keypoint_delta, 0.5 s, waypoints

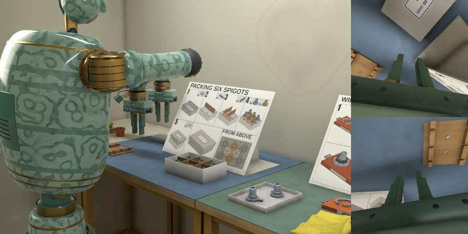R -143 378 1674, 0 100 0, -77 0 63, 26. L -53 354 1781, 0 100 -1, 92 -1 -38, 26. Base. Camera 471, 0 19 98, 100 0 0

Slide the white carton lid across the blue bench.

R450514543495501497503500506 L531534577492499487510500515 B500500500
